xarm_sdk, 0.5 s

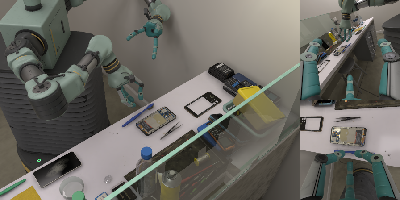R 465 -272 84, 50 -13 -86, -83 -37 -42, 29, tips 0 -23 147, 19 11 147, -20 11 147. L 474 56 122, -20 -98 -7, -98 19 8, 142, tips 0 82 147, 71 -41 147, -71 -41 147. Camera 597 -1095 905, -6 71 -70, 100 10 1
right.set_servo_cartesian([465.0, -271.7, 83.5, -153.7, -16.8, -74.2])
right.set_gripper_position(174)
right.move_thumb(0.0, -22.7, 146.7)
right.move_index(19.3, 11.1, 146.9)
right.move_middle(-19.6, 11.2, 146.9)
left.set_servo_cartesian([474.2, 56.5, 121.6, 131.7, -83.9, -53.1])
left.set_gripper_position(850)
left.move_thumb(0.0, 82.0, 146.6)
left.move_index(71.1, -41.1, 146.5)
left.move_middle(-71.1, -41.1, 146.5)

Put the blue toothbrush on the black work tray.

right.set_servo_cartesian([481.1, -277.1, 34.7, -162.0, -14.3, -73.0])
right.set_gripper_position(175)
right.move_thumb(0.0, -22.8, 146.7)
right.move_index(19.5, 11.3, 147.0)
right.move_middle(-19.9, 11.4, 147.0)
left.set_servo_cartesian([474.3, 56.3, 121.6, 131.8, -83.9, -53.2])
